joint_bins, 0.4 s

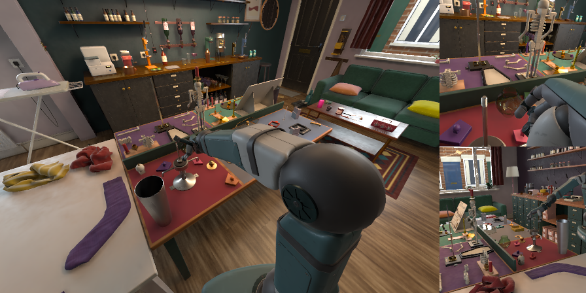R joints -22 5 116 9 49, 567 243 1004, 16 56 -81, 97 -26 2, 36, tips 14 12 112, 15 82 114, 6 44 75. Torso joints 491. Camera 25 161 1455, 78 -11 -62, -14 -99 0

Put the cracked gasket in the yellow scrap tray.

126 131 128 125 127 97 128 128 128 128 128 128 128 128 127 128
